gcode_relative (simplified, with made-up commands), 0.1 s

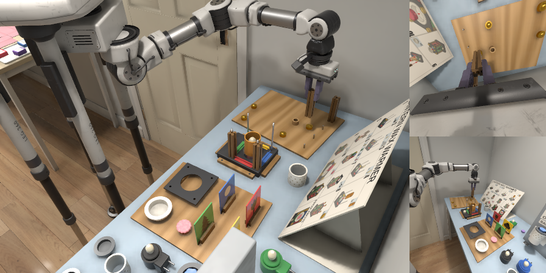R 829 -5 165, 1 0 -100, -81 59 -1, 19. Base. Camera 647 -860 754, -15 73 -66, 99 13 -8

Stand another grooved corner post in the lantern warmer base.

G91 G1 X-18.8 Y-5.8 Z10.1 A0.0 B0.2 C0.5 S0.4
